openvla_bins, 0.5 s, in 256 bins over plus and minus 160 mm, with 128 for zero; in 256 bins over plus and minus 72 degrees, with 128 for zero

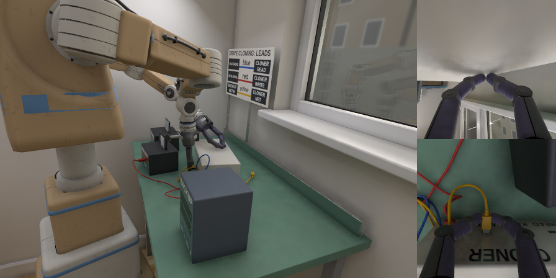R -74 104 908, 1 94 34, -14 -34 93, 9, tips 0 -13 145, 0 13 146. L 54 24 954, 64 74 -21, 56 -26 78, 0, tips 0 8 146, 0 -9 147. Base. Camera 446, 4 -94 -33

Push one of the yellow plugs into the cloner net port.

128 128 128 128 128 128 0 128 128 128 128 128 128 128 130 129 128 128 128 0 128 109 115 128 156 108 128 128 128
